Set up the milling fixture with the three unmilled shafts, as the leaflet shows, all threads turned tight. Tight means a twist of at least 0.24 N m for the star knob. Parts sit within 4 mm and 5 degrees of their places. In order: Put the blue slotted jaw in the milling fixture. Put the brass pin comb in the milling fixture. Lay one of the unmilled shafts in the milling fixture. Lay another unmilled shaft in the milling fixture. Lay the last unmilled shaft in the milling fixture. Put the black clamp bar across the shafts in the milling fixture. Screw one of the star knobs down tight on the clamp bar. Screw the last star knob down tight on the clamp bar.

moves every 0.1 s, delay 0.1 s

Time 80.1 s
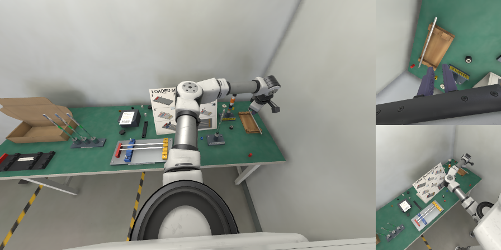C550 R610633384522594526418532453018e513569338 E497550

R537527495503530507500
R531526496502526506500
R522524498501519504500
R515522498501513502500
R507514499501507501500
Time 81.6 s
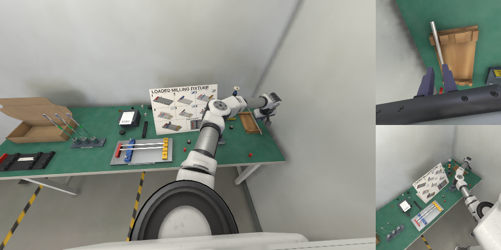C550 R624658394525592530404528494018e532585334 E497550

R502528511
R504524508
R505518507501500500500
R504513505
R502508502
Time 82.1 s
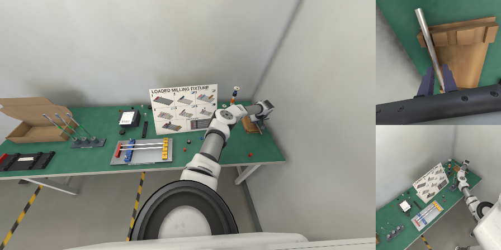C550 R626670398525591533404529494018e539592330 E497550

hold
hold
hold
hold
R500500500500500500482
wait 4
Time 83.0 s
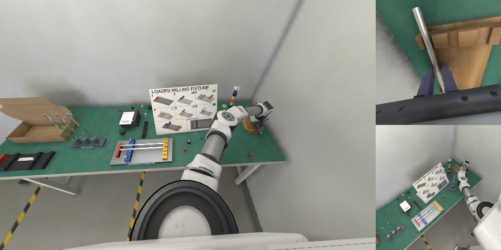C550 R626670398526591533404529494009e540593329 E497550

hold
R500496500
R500486500
R499474499500499500500
R497463495500497500500
